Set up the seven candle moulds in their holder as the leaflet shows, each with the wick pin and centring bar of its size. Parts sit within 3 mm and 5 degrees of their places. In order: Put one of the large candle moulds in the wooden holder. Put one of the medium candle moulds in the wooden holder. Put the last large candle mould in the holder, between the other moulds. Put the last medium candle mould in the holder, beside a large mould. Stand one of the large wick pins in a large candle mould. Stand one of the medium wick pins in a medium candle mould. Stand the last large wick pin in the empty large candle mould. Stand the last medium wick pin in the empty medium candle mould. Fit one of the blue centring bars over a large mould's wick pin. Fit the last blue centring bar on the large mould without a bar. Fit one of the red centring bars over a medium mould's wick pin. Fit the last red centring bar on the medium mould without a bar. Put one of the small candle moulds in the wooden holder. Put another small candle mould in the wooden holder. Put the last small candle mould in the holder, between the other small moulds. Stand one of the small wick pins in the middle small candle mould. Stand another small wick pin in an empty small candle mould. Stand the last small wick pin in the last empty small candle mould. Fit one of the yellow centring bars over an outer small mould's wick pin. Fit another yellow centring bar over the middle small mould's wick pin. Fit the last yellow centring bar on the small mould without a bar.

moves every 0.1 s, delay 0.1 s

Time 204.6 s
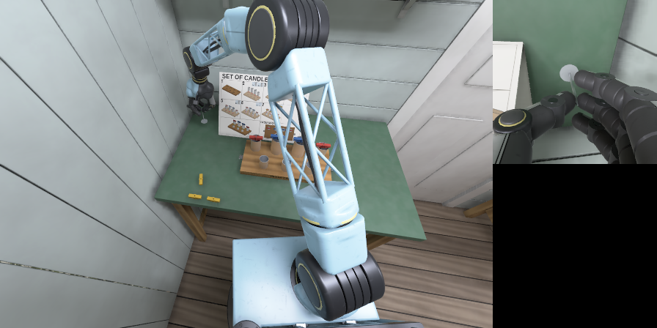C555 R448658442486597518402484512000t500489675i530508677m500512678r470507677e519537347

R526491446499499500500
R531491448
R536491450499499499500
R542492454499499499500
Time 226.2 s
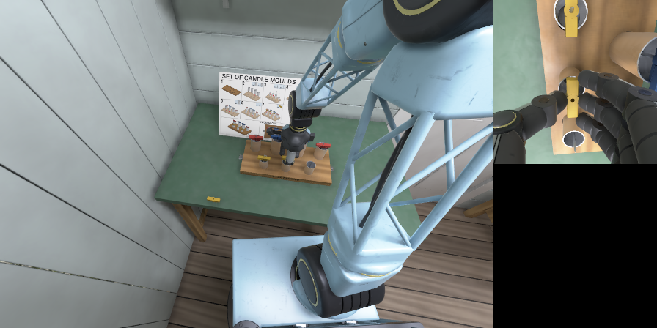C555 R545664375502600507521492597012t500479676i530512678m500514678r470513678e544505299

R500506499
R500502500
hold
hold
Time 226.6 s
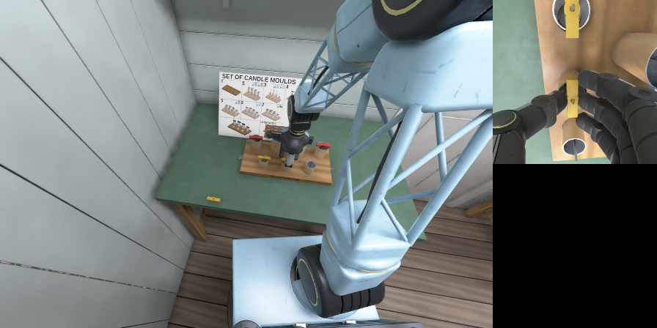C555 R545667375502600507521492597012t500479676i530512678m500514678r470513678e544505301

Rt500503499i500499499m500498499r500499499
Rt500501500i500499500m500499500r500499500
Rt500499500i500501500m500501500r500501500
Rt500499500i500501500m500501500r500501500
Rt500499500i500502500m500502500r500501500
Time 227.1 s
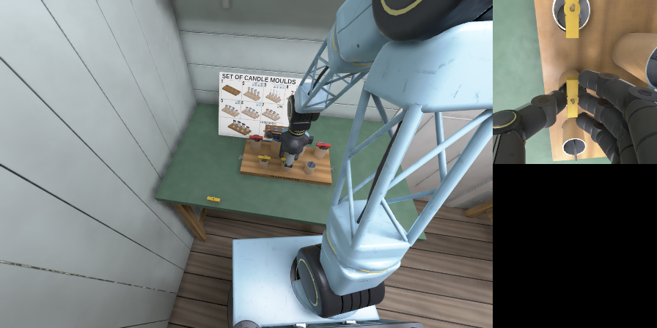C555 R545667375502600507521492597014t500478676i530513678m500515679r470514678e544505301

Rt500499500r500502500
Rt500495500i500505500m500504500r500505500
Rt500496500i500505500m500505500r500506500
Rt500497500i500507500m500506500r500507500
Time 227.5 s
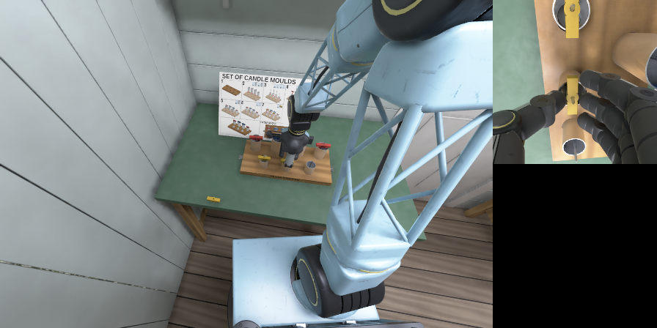C555 R545667375502600507521492597019t500475676i530516678m500517679r470517678e544505301

Rt500500499
R500499500t500502500
R500497500r500501500
R500496500
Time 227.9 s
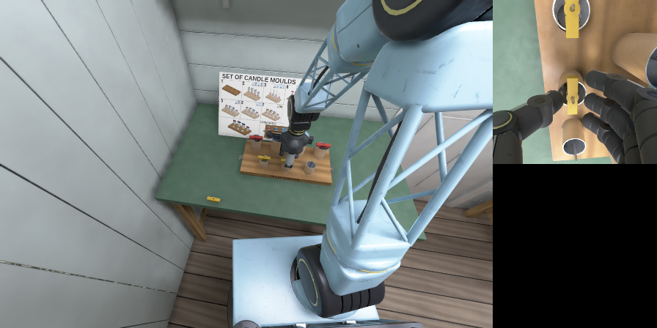C555 R545667375502600507521492597025t500474676i530521678m500522679r470522678e544505301

hold
hold
hold
R500490500
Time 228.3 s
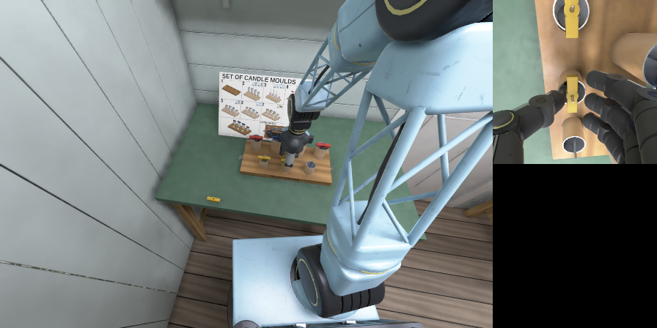C555 R545666375502600507521492597024t500475676i530522678m500522679r470522678e544505300

R499481499500499500500t500499500i500502500m500501500r500501500
R493478496500496500500t500495500i500505500m500505500r500505500
R485482493500492500500t500492500i500509500m500508500r500508500
R471491487499485500500t500489500i500511500m500511500r500511500
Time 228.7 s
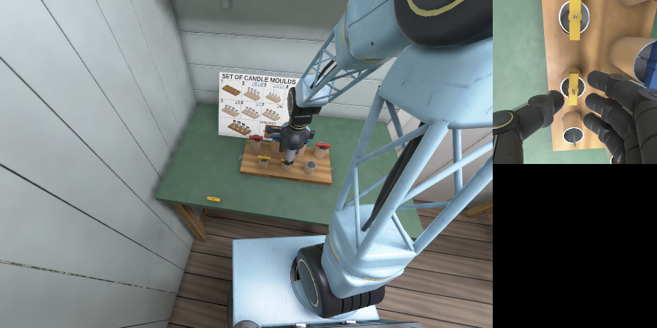C555 R542658374502600508516492598031t500472676i530526678m500526679r470526678e545503291

R458499480499478500500t500488500i500512500m500511500r500512500
R450507476499473500500t500488500i500512500m500512500r500512500
R448510475499470500500t500488500i500512500m500512500r500512500
R449512475498468500500t500491500
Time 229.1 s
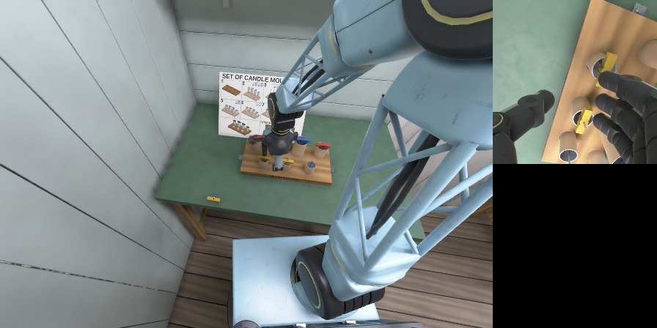C555 R525659366500600507485493599054t500461676i530538678m500538679r470538679e544502288

R450512477498468501500
R451512477499468501500
R452512477499468501500
R451512477499468500500
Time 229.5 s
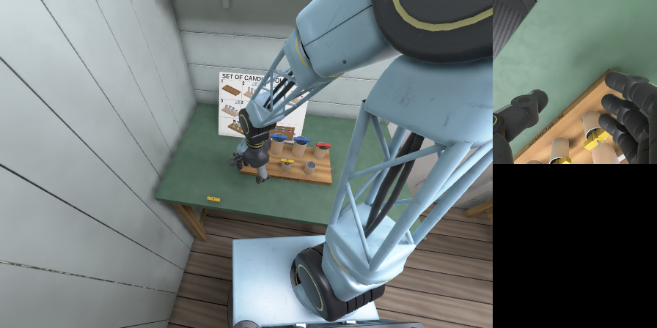C555 R504664356498600505441495581067t500454676i530544678m500544679r470544678e539503290

R450513477499469500500
R448514476499469500500e477507514
R447515475499470500500
R450516477499474500500
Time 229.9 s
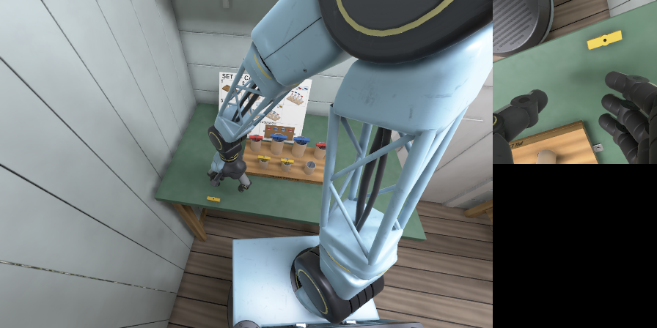C555 R480670345498600502409497542067t500454676i530544678m500544679r470544678e528506297

R458518480499479501500
R471518486499486501500
R483516492499492501500
R493509497500497501500
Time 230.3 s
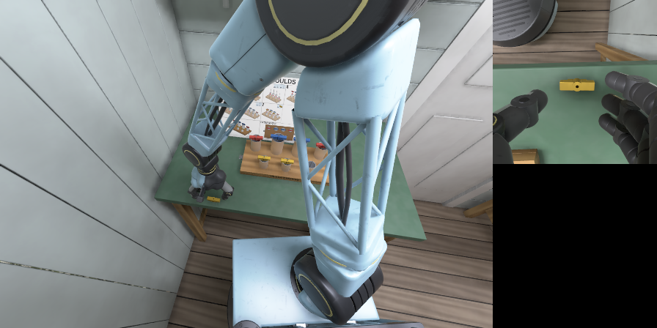C555 R467677338498600501402498520067t500454676i530544678m500544679r470544678e519510304

hold
hold
hold
R502508502t500502500i500498500m500498500r500498500
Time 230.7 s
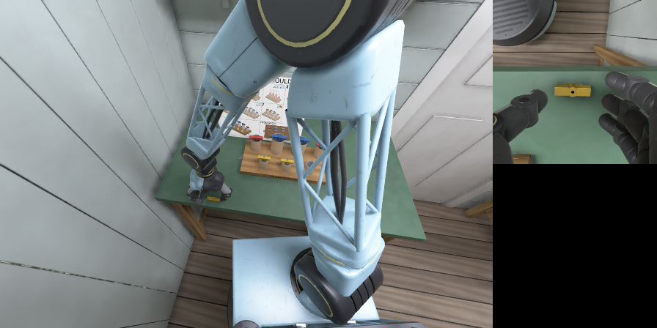C555 R467678338497600501402497520067t500454676i530544678m500544679r470544678e519510304

R502515502t500505500i500495500m500494500r500494500
R502519502t500509500i500491500m500491500r500491500
R501517500500499500500t500510500i500490500m500494500r500494500
R500510500t500505500i500495500m500494500r500494500
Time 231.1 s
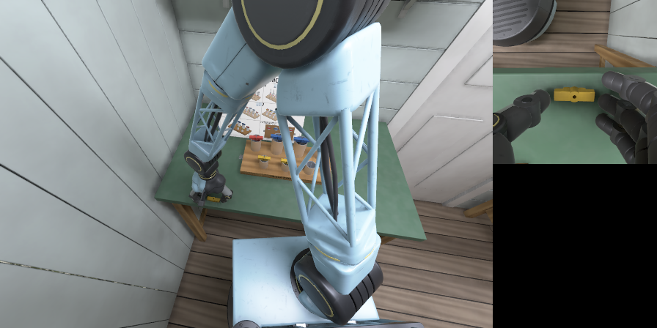C555 R467684339497600501402497520056t500459676i530539678m500538679r470538679e516513308

R500504500500500500500t500501500i500499500m500498500r500499500
Rt500503499i500499499m500496499r500498499
Rt500506498i500498499m500495498r500497499
Rt500508498i500496499m500494498r500496499
hold
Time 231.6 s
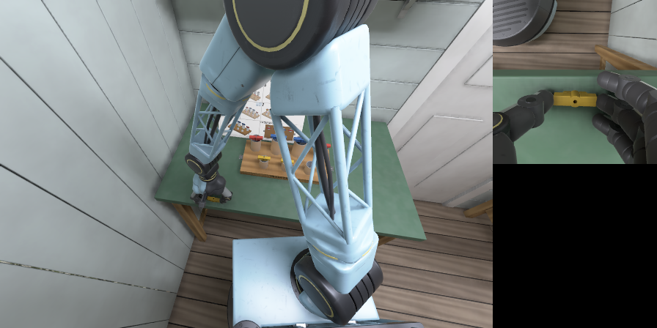C555 R467686339497600500402497519051t500462676i530534678m500536678r470535678e514514310

R501498500t500507499m500493499r500497500
R505490502i500498500m500492499
R513481504m500491499
R529475509t500506499i500498500r500499500
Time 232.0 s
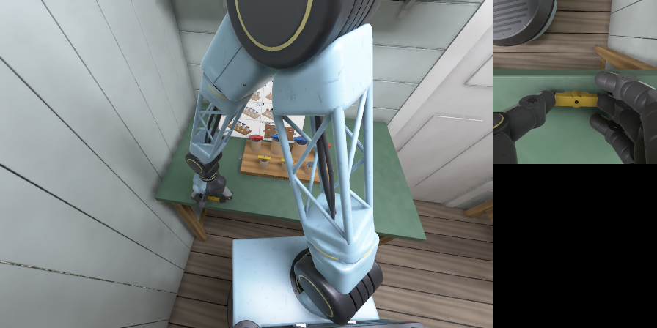C555 R468685339497600501402497519050t500465675i530532677m500538678r470531678e516513309

R544475514
R555478518500499500500e535485478
R560480519e531488477
R561482519e529490480
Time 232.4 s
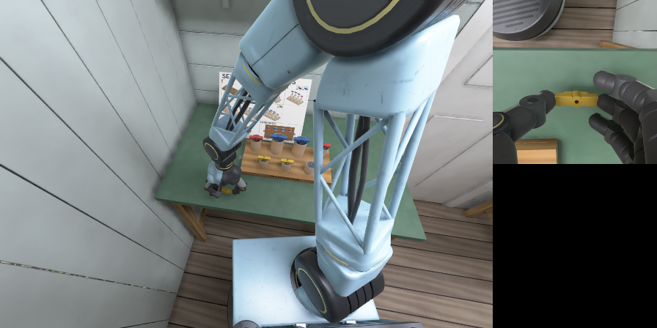C555 R487674345496600501402496518050t500465675i530530677m500538679r470531678e533506298

R563483520
R563484520
R563484520500499499500
R562484521m500490498r500499500
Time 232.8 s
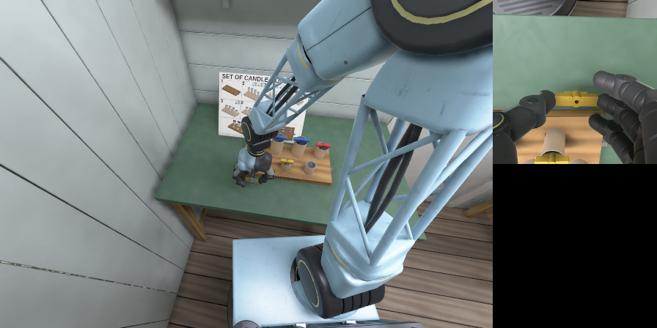C555 R514667353496600501402496518049t500465675i530530677m500538679r470530678e544503291

R562484521500499498500
R563484520
R563484520
R563485521
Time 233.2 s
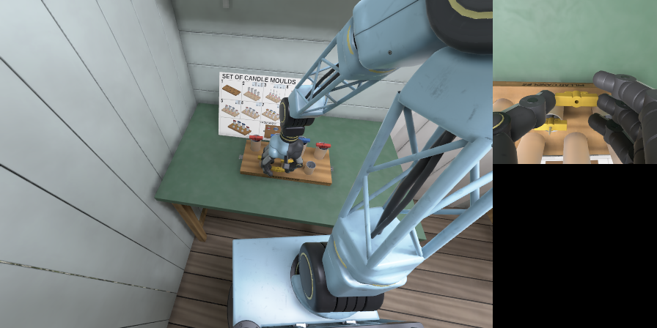C555 R536661361496600500401496517049t500465675i530530677m500537679r470530678e549502288

R562487520
R556492518t500505499
R546498515500499499500
R530506510
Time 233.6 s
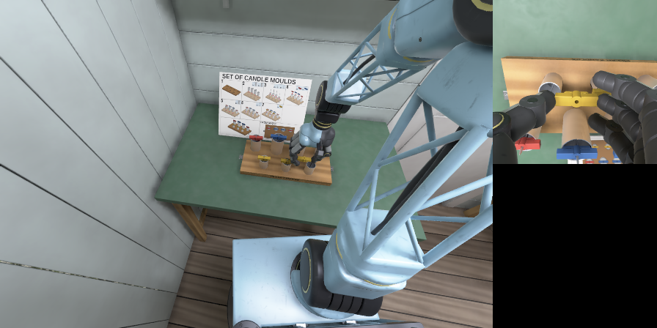C555 R563655369496600500401496516049t500465675i530530677m500537679r470530678e555503291

R515511506
R505509502
hold
hold
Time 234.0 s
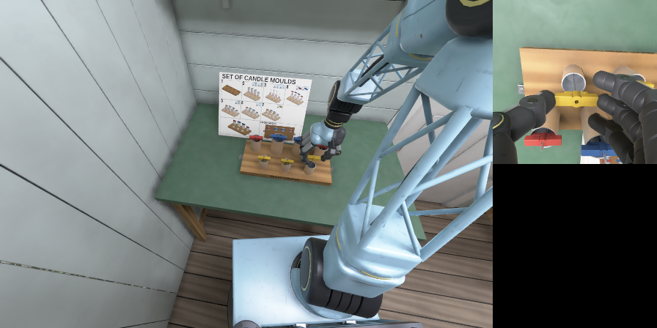C555 R570658371496600500401496516049t500465675i530530677m500537679r470530678e557504295

hold
R501504500
R502508499
R501510499
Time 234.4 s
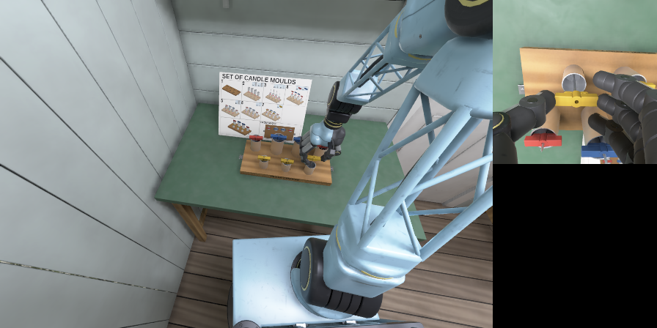C555 R570659371497600500401497516049t500465675i530530677m500537679r470530678e557504296

R500510500
R500512500
R500515500
R500515500
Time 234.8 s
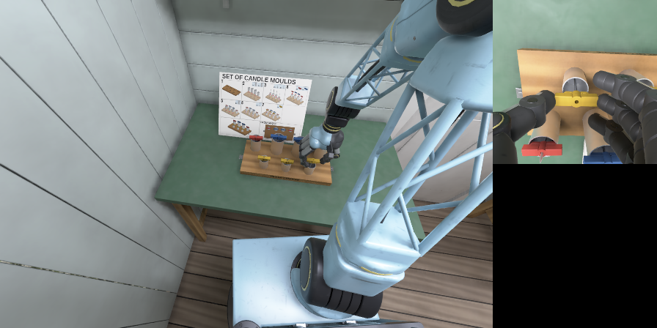C555 R570663371497600500401497516049t500465675i530530677m500537679r470530678e558505299

R500512500
R500507500
R500503500
hold
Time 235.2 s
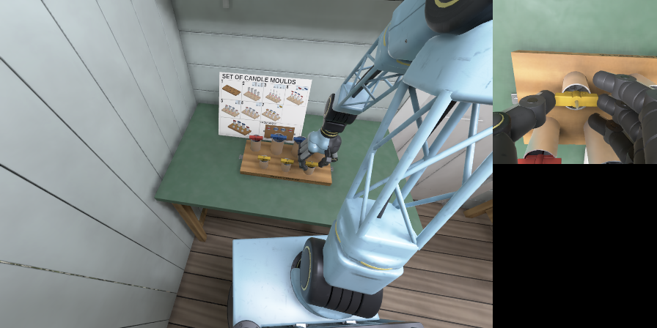C555 R570669371497600500401497516049t500465675i530530677m500537679r470530678e559506304

hold
Rt500502500m500495499
Rt500501500m500500501
Rt500499500i500501500m500501500r500501500
Rm500501500
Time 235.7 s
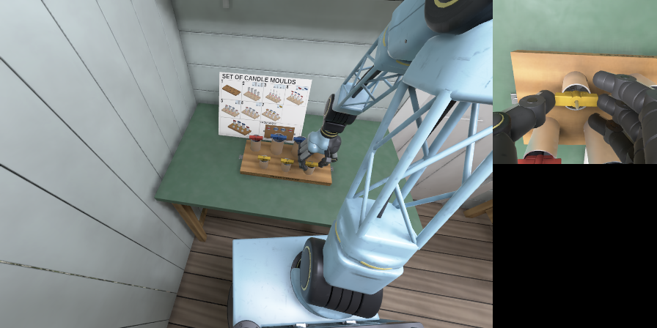C555 R570669371497600501401497516051t500464676i530530677m500538679r470530678e559506304

Rt500499500i500502500r500502500
Rt500498500i500502500m500501500r500502500
Rt500494500i500506500m500505500r500506500
Rt500493500i500509500m500506499r500509500
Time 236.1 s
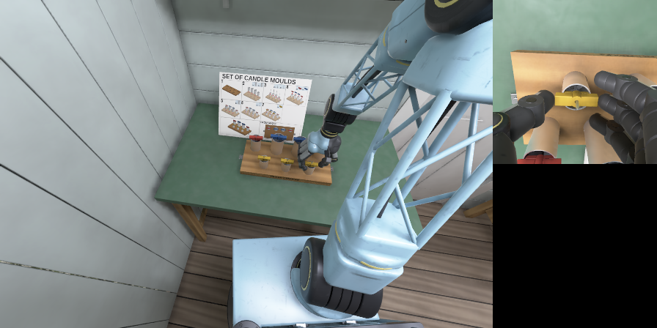C555 R570669371497600501401497516054t500463676i530532677m500539679r470531678e559506304

Rt500495500m500504499
Rm500500499r500506500
Rm500498500
Rm500497500
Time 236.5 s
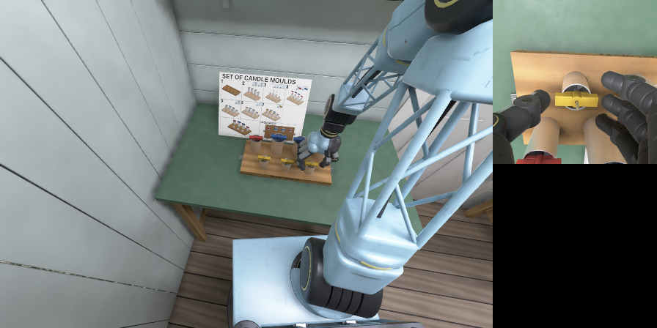C555 R570669371497600501401497516063t500457676i530540677m500543678r470540678e559506304

hold
hold
R500490500
R500479500
R500466499i500501500
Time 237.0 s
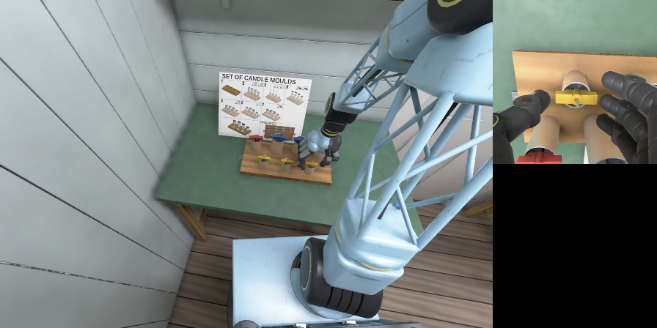C555 R570664371497600501401497516061t500457676i530540677m500541678r470541678e558505300

R500458497t500498500i500503500m500501500r500502500
R500451493499500500500t500494500i500506500m500505500r500505500
R500447488499500499500t500491500i500509500m500508500r500509500
R501448483499500498500t500489500i500511500m500511500r500511500
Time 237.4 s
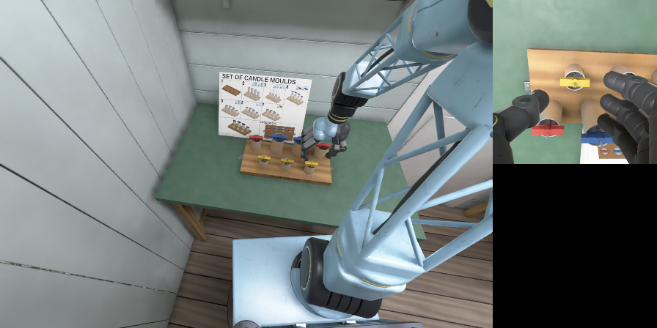C555 R570648369497600501401497516065t500455676i530544677m500543678r470543678e555502287

R500450478499500498500t500488500i500511500m500511500r500511500
R500455476
R501461478499500499500t500495500
R501472483
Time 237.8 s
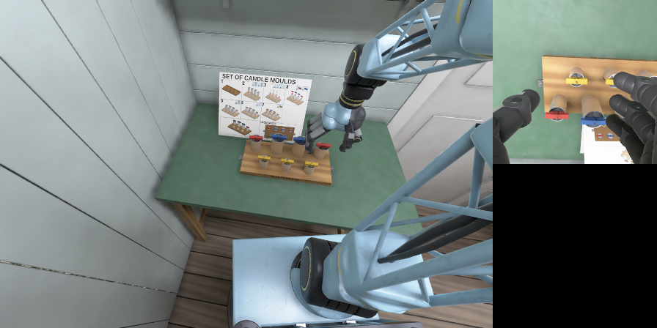C555 R570626359499600501401499515089t500443676i530555677m500555678r470555678e549499261

R500483489499500499500
R500492494
hold
hold
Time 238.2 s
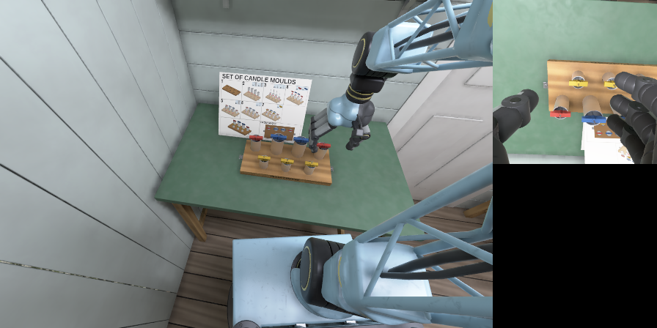C555 R570621356500600501401500515090t500442676i530556677m500555678r470555678e548500255

hold
hold
hold
hold
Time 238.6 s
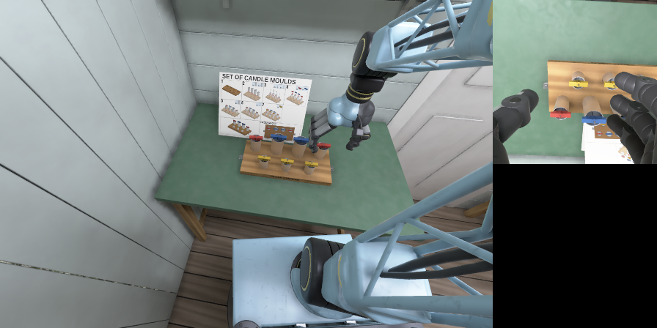C555 R570621356500600500401500515090t500442676i530556677m500555678r470555678e548500255

hold
hold
hold
hold
